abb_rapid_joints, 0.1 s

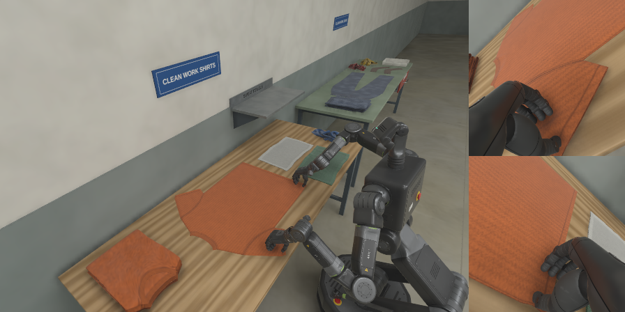R joints 105 18 -106 107 -128 72 -88, 504 18 16, 2 0 -100, 99 14 2, 32, tips 15 23 125, 21 70 125, 4 70 125, -12 71 122, -27 72 109. L joints -18 39 54 129 58 -88 1, 309 491 16, 2 0 -100, -99 -15 -2, 32, tips 15 -23 125, 21 -70 125, 4 -70 125, -12 -71 122, -27 -72 109. Torso joints 191. Base. Camera -169 1178 1045, 62 -58 -53, -70 -71 -5
T_ROB_R: MoveAbsJ [104.6,17.6,-106.4,106.7,-128.5,71.7,-87.9], vmax, fine, tool0;
T_ROB_R: g_MoveTo 31.6;
T_ROB_R: Set_thumb [15.0,23.5,124.8];
T_ROB_R: Set_index [21.0,70.0,125.3];
T_ROB_R: Set_middle [4.1,70.1,125.1];
T_ROB_R: Set_ring [-12.4,70.6,121.7];
T_ROB_R: Set_little [-27.5,72.4,109.2];
T_ROB_L: MoveAbsJ [-18.0,39.4,54.5,128.9,58.0,-88.2,1.4], vmax, fine, tool0;
T_ROB_L: g_MoveTo 32.2;
T_ROB_L: Set_thumb [15.0,-23.1,124.6];
T_ROB_L: Set_index [20.9,-70.2,125.3];
T_ROB_L: Set_middle [4.2,-70.3,125.1];
T_ROB_L: Set_ring [-12.4,-70.5,121.6];
T_ROB_L: Set_little [-27.4,-72.4,109.2];
Set_torso [190.6];
Set_base [0.0,0.0,0.0];

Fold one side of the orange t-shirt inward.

T_ROB_R: MoveAbsJ [104.4,17.4,-106.5,105.8,-128.5,71.3,-88.4], vmax, fine, tool0;
T_ROB_R: g_MoveTo 22.2;
T_ROB_R: Set_thumb [15.2,28.5,124.8];
T_ROB_R: Set_index [21.0,65.0,125.3];
T_ROB_R: Set_middle [4.1,65.2,125.1];
T_ROB_R: Set_ring [-12.4,65.6,121.7];
T_ROB_R: Set_little [-27.5,67.4,109.2];
T_ROB_L: MoveAbsJ [-17.6,39.7,53.7,128.2,57.7,-87.8,1.5], vmax, fine, tool0;
T_ROB_L: g_MoveTo 23.6;
T_ROB_L: Set_thumb [15.0,-28.0,124.6];
T_ROB_L: Set_index [21.0,-65.2,125.3];
T_ROB_L: Set_middle [4.1,-65.3,125.1];
T_ROB_L: Set_ring [-12.4,-65.5,121.7];
T_ROB_L: Set_little [-27.4,-67.4,109.2];
